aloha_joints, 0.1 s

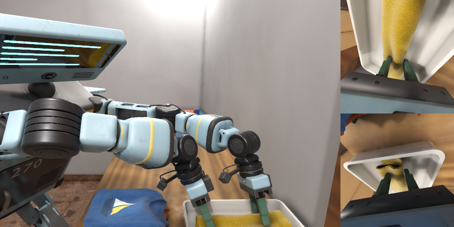R joints 139 -11 -122 62 -83 58 46, 638 87 41, 41 2 -91, -44 88 -18, 38. L joints 122 14 -93 40 94 -64 -126, 770 163 39, 33 -18 -92, -43 84 -32, 33. Torso joints 304. Base. Camera 761 -451 455, -40 89 -22, 91 41 2
[2.135, 0.251, -1.631, 0.691, 1.636, -1.123, -2.196, 0.30, 2.428, -0.186, -2.125, 1.090, -1.453, 1.014, 0.796, 0.34, 0.304, 0.000, 0.000, 0.000]

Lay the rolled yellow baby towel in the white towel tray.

[2.136, 0.246, -1.629, 0.685, 1.636, -1.125, -2.198, 0.40, 2.429, -0.183, -2.124, 1.091, -1.453, 1.014, 0.794, 0.40, 0.304, 0.000, 0.000, 0.000]
